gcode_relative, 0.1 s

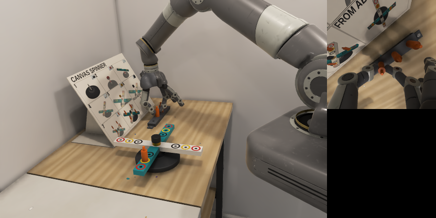R 745 -20 49, -1 -5 -100, -15 -99 5, 13, tips 0 -19 175, 30 112 167, 0 17 178, -30 111 168. Base. Camera -157 606 508, 74 -55 -39, -61 -79 -6

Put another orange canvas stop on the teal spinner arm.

G91 G1 X0.1 Y0.1 Z0.7 A0.0 B0.0 C0.0 S0.0
M100 (index) 0.0 -1.9 1.6
M100 (ring) 0.0 -2.5 1.7
